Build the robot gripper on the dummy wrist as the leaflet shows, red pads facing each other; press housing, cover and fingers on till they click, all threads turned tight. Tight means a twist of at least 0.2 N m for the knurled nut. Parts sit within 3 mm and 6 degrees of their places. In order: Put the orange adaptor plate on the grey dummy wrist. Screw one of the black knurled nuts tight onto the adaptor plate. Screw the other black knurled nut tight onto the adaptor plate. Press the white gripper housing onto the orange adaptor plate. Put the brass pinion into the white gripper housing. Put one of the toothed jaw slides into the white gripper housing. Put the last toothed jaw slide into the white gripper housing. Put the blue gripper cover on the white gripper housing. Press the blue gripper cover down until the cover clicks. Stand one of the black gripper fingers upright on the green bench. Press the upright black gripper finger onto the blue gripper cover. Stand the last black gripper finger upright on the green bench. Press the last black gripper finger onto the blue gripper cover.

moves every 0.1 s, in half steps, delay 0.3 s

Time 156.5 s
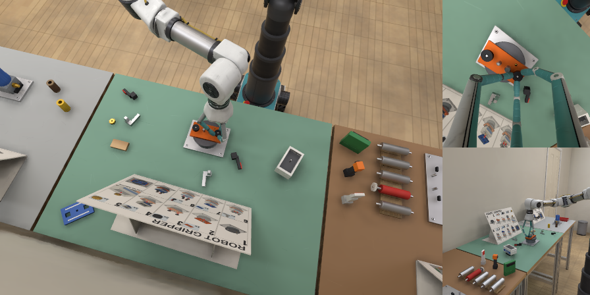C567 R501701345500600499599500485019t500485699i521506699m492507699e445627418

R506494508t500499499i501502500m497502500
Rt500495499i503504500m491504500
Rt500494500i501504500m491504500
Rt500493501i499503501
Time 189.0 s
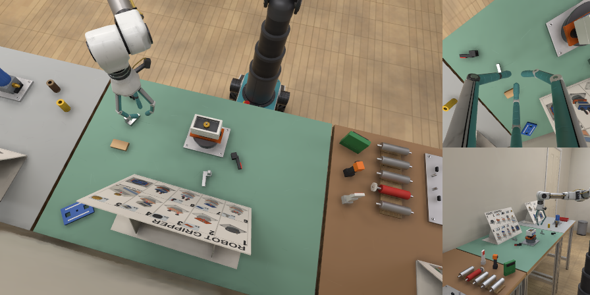C567 R431691361500600500510500400027t500480700i517510700m483510699e422615452

R439560516498570501500
R460552510498546501500
R478542506501526502500
R493524503
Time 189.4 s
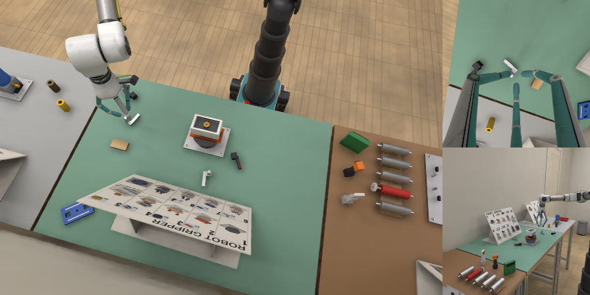C567 R417701363500600500456500410027t500480700i517510700m483510699e422618455

hold
hold
R503498501498500501500
hold
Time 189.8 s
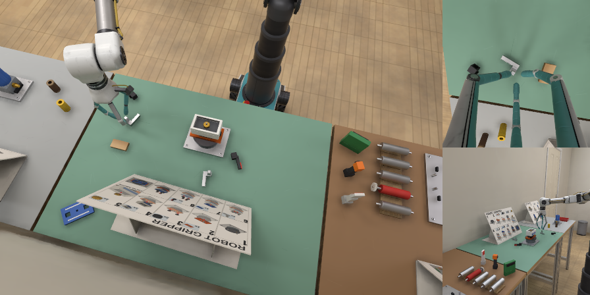C567 R414707364500600501446501416027t500480700i517510700m483510699e423620455

hold
hold
Rt500489500i487492499m512493499
hold
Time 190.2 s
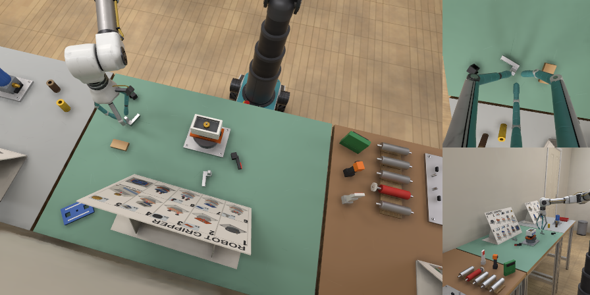C567 R414707364500600500446500416027t500480700i517510700m483510699e423620455

Rt500491500i488493498m511493498
Rm505497499
hold
hold
hold
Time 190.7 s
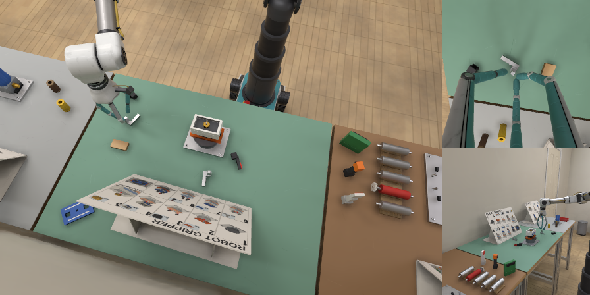C567 R414707364500600500446500416016t500469700i505502698m495502699e423620455

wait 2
R503504501500502500500
R503514501500504500500e502500495
R503526501
R503532501
R503530501
R503524501
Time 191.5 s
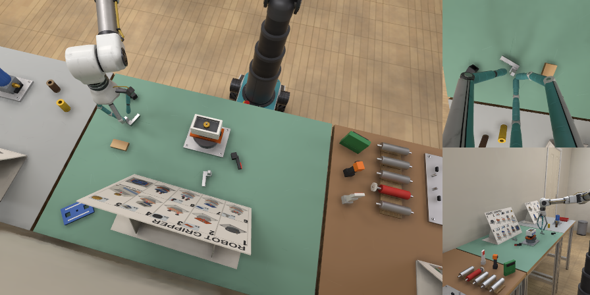C567 R414709364500600500445500417016t500469700i505502698m495502699e423620455

hold
hold
hold
hold
